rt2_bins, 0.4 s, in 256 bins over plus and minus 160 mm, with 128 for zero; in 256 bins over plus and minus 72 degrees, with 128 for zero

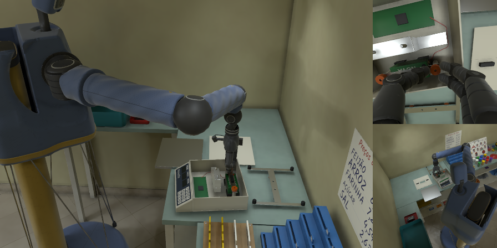R 682 -473 89, 0 0 -100, 63 78 0, 19, tips 0 -22 176, 15 19 177, -15 19 177. Base. Camera -79 -1553 1048, 39 78 -49, 89 -45 -1

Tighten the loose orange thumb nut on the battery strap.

0 129 127 128 128 128 201 217 128 127 128 128 130 129 128 129 129 128 128 128
